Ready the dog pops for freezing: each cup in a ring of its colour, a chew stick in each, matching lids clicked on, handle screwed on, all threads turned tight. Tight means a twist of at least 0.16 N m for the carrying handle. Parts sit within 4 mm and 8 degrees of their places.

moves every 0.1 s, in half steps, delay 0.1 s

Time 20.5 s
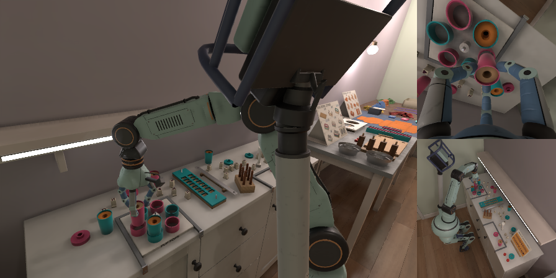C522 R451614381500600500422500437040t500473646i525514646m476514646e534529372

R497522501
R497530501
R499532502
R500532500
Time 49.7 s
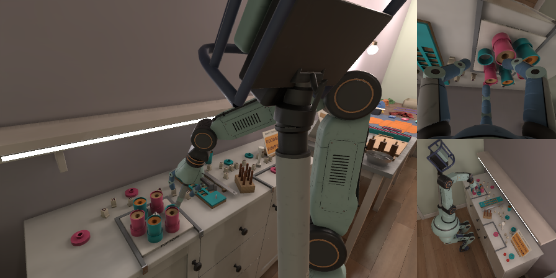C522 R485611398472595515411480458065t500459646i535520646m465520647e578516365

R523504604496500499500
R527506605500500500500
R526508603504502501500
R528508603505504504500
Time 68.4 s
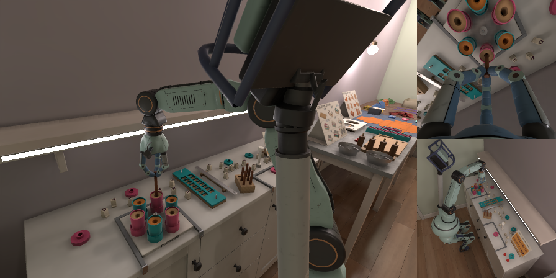C522 R460600408500600499413501549006t500490646i510506646m490505646e541527378

R500556500
R500548500
R500534500
R500518500
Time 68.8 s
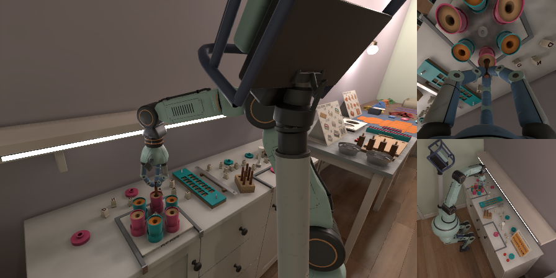C522 R460610408500600499413501549006t500490646i510506646m490505646e539528378

hold
R500502500498500499500
hold
hold
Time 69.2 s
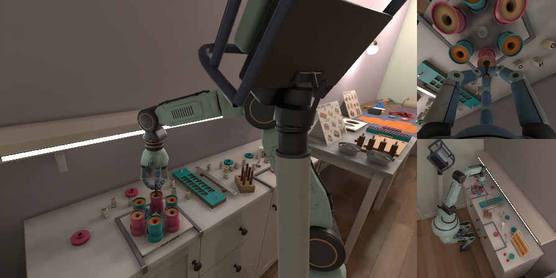C522 R460612408500600499413501549006t500490646i510506646m490505646e539528379

Rt500506497i492496496m508495495
R500498500t500502499i497499499m503498499
R500488500t500499500i501501500m499501500
R502474501t500497500i503502500m497502500
R518456510t500495500i504502500m496502500
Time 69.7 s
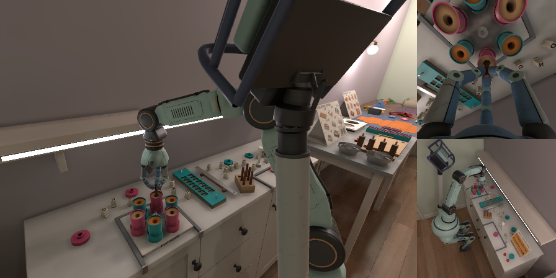C522 R460611408501600499413501549008t500489646i510506646m489506647e539528379

R537444522t500485500i513507500m488507500
R562446537500502500500t500487500i510506500
R581456547500504500500t500491500m492505500
R592468553501504498500m497502500
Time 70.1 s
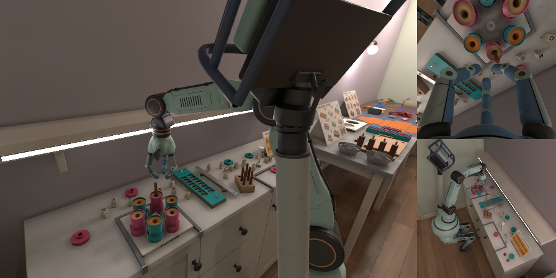C522 R467600412500600499413501549030t500477646i520512646m480511647e546525378

R592478555503504499500i501500500
R593482557
R595486556501504498500
R593492555501504498500
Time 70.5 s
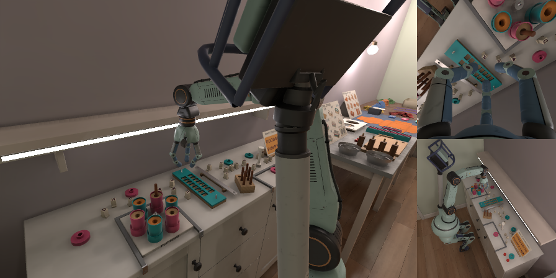C522 R488595424500600499414500551036t500474646i522513646m477513647e558520375

R593496555501504498500
R595498556501504498500
R593500555503504499500
R593504557503504499500
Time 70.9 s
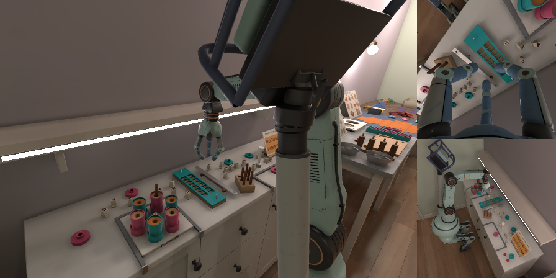C522 R509593436499600499416500554036t500474646i522513646m477513647e564518371

R595508558501504498500
R597512559501504496500
R593516555501504496500
R593522555501504498500
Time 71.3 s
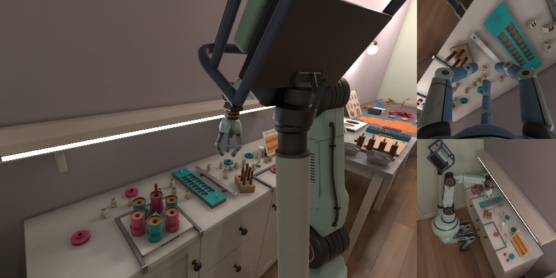C522 R529595449500600499417500556036t500474646i522513646m477513647e565518371

R591530557
R577538548503502499500
R564546537501504498500
R539542523501502498500
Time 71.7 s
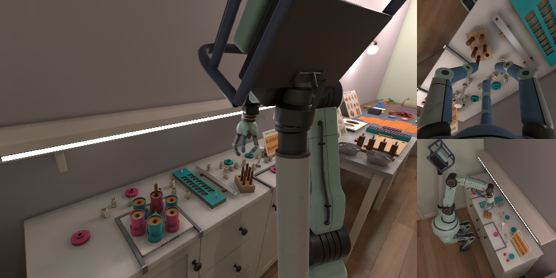C522 R549601460499600499419500558036t500474646i522513646m477513647e564520377

R517532512
R503516503
R500506500
hold
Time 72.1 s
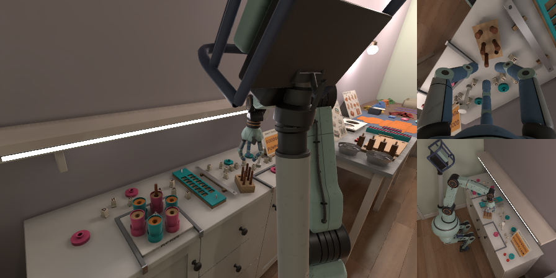C522 R554607463500600500419500559036t500474646i522513646m477513647e564521381

R500500500
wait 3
R500514500t500504500i496498500m505498500
R500526500
R498532499t500504500m504497500
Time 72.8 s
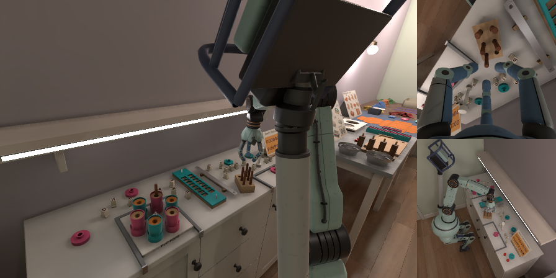C522 R554609463500600500419500559035t500475646i522513646m478513647e564521381

R498530499t500504500i496498500m504497500
R500526500t500504500i496498500m504497500
R500520500t500504500i496498500m505497500
R500510500t500504500i496498500m505497500
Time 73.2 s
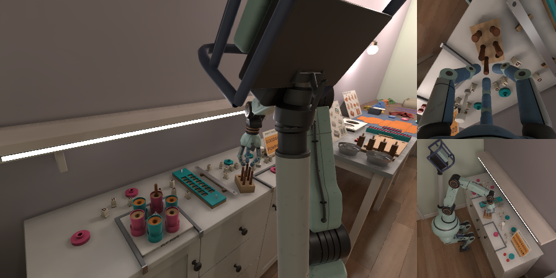C522 R554615463500600500419500559023t500480646i517510646m483509647e564521383

Rt500504500i496498500m505497500
R500500500t500504500i496498500m505497500
Rt500504500i496497500m505497499
Rt500504500i496497500m505497499
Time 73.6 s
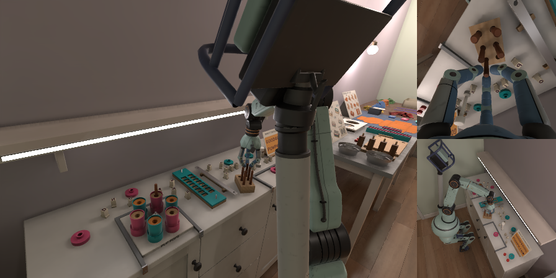C522 R554616463500600500419500559012t500485646i513508647m489506647e564522383

Rt500504500i496497500m505497500
Rt500502499i497498498m504498498
R500498500t500505497i493496495m508496495
R500488500t500508495i489494492m511494492
R500472500
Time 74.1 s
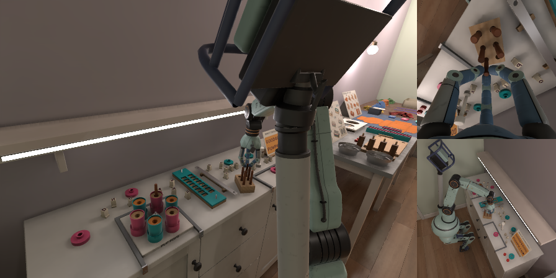C522 R554616463500600500419500559007t500487647i511506647m492504647e564522383

R500454500i490494494
R498440499t500505498i494496497m506497497
R492422493
R481408488
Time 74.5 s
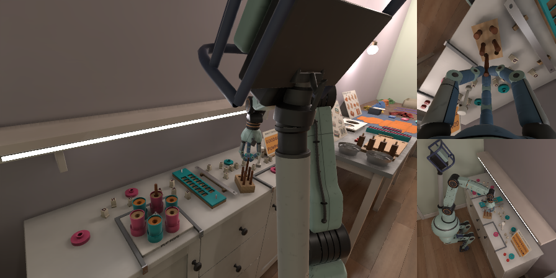C522 R554607463500600500419500559006t500488646i510506646m492504646e564521380

R460408474i493496496m507496496
R442420464t500506497i492495496m508495495
R432432457t500507496i491495495m509495494
R422442449t500508496i490494495m510495494
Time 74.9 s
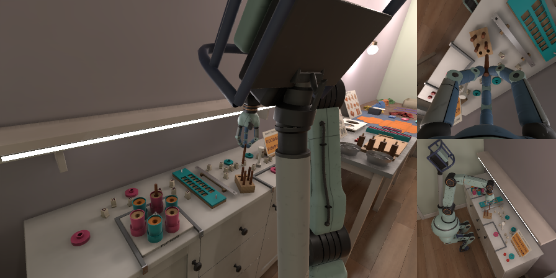C522 R546588458500600500419500559006t500488646i510506646m492504646e565519373

R416454448
R412464446
R410472446i490494494
R409476443
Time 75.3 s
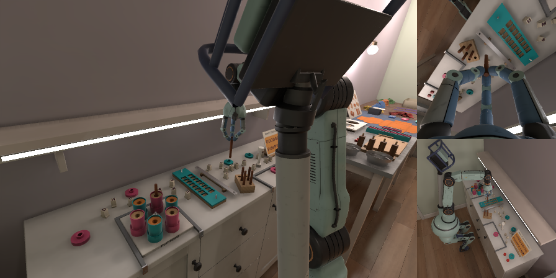C522 R527577447501600500419501559006t500488646i510506646m493504646e566518369

R407482443
R405486442
R405492442
R407496443
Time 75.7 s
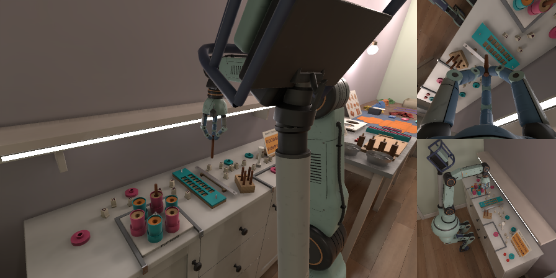C522 R507572434501600501419501559006t500488646i510506646m492504646e565518370

R403500441
R403502441
R403506441
R407510443
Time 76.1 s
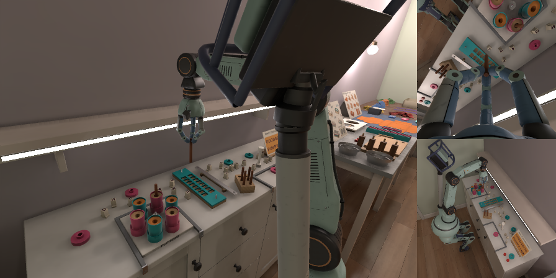C522 R487571421501600501419501559006t500488646i510506646m492504646e558520374

R405514442497500503500
R405518442
R405526442
R410532446
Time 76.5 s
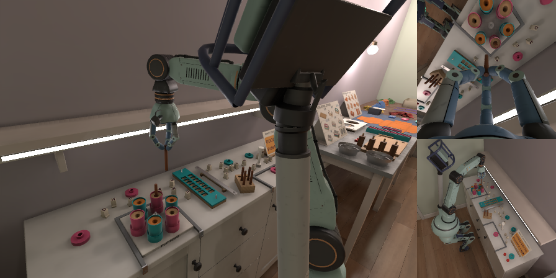C522 R466574409501600500419501559006t500488646i510506646m492504646e546525376

R424538455
R438544463
R461540477
R482532490
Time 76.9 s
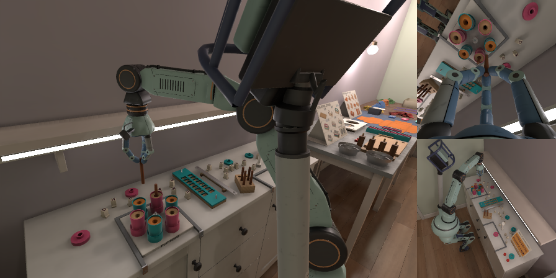C522 R449582398501600500419501559006t500488646i510506646m492504646e532531376

R495518496
hold
hold
hold
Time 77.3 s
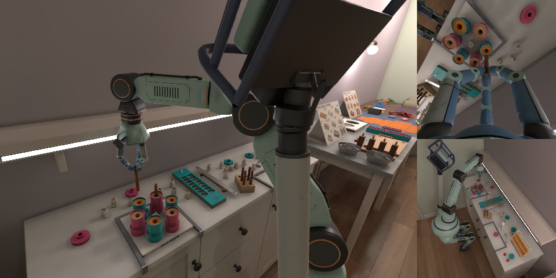C522 R447586397500600500419500559006t500488646i510506646m492504646e531532376

hold
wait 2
R501524503i491493494m509495494
R501546503498500499500
R501554504496500499500
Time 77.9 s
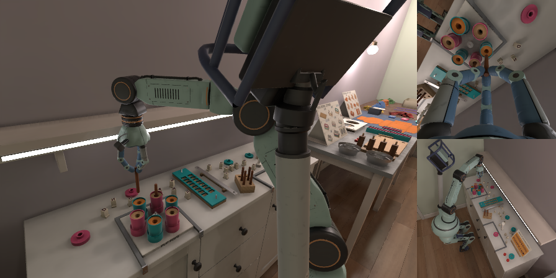C522 R447590397500600499419501559006t500488646i510506646m492504646e531532376

R499548504
R499540502
R500536500499500502500
R500544500
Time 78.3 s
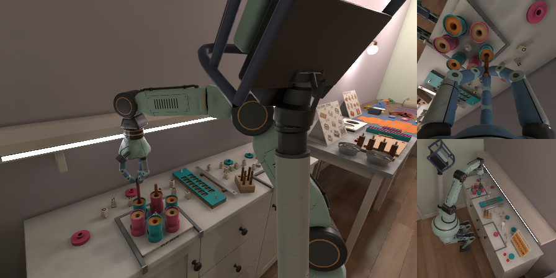C522 R447600398501600498419502559006t500488646i510506646m492504646e531532377

R500554500
R500548500
R500534500
R500518500m508495495
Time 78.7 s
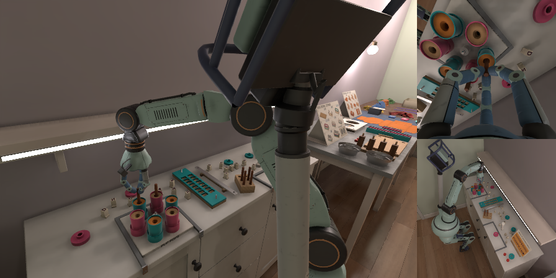C522 R447610397500600497419502559006t500488646i510506646m492504646e530533377

hold
hold
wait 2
Rt500504498i496497498m504498498
R500496500t500501500i499500500m501500500
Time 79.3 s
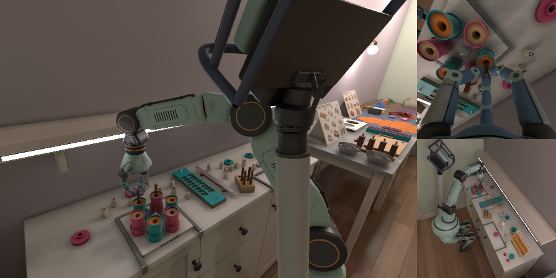C522 R447611397500600498419501559006t500488646i510506646m492504646e530533377

R500486500t500498500i502501500m498501500
R504472501t500496500i503502500m496502500
R518458510t500489500i509505500m488507500
R536446520t500487500i512506500m487508500
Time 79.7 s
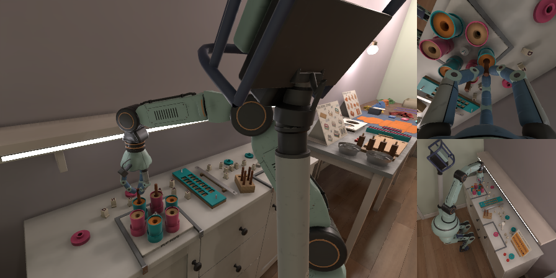C522 R447608398500600498419501559010t500485646i512507646m490505646e531532377

R558450534500498500500t500491500i509505500
R578458544501496498500
R589468550
R589478550501498498500
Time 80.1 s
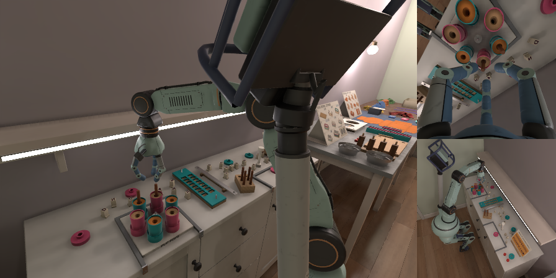C522 R459598405500600498418501558035t500474646i522513646m478512646e541527377

R589484550503496499500
R590486552
R592490553501496498500
R590494552501496498500
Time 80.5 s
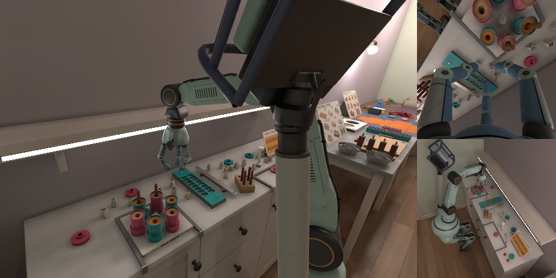C522 R479594416500600498417501556036t500474646i523513646m477513646e555521375

R589496550
R593498551503496499500
R592502553
R592504553501496498500
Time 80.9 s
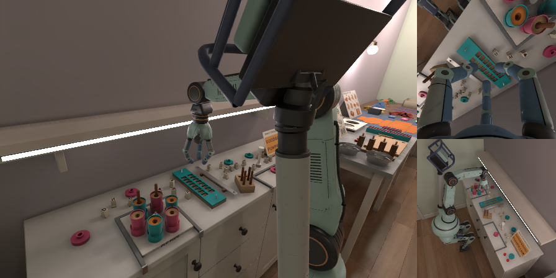C522 R499593427500600499416500554036t500474646i523513646m477513646e564518371

R590506552501496498500
R590510552
R590514552503498499500
R588518552503496497500
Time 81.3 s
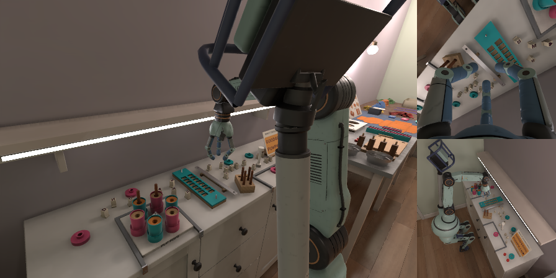C522 R519594438499600498414500552036t500474646i523513646m477513646e567517367

R588522552503496497500
R585530550501496498500
R572538542
R557542533501498498500
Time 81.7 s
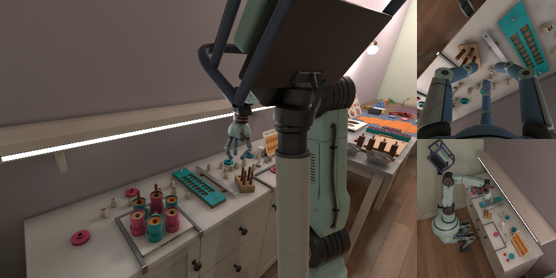C522 R539599449499600499413500549036t500474646i523513646m477513646e566518369

R533538521
R513530511
R505516504
hold
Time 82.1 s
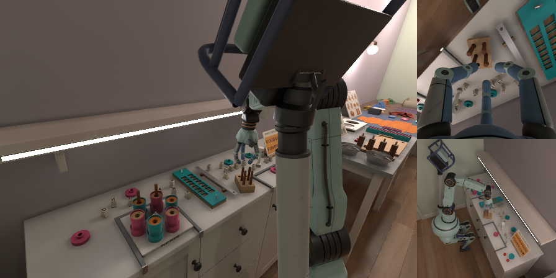C522 R547607454500600499412500548036t500474646i523513646m477513646e565519373

hold
hold
hold
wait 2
R498510499t500504500i497498500m503498500
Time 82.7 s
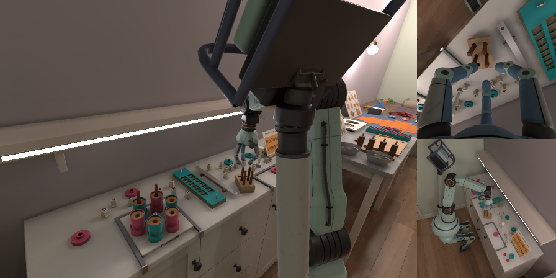C522 R547607454500600500412500548036t500474646i523513646m477513646e565519373

R498520499
R500524500t500504500i497498500m503498500
R500524500t500504500i496498500m503498500
R501524498t500504500m503498500
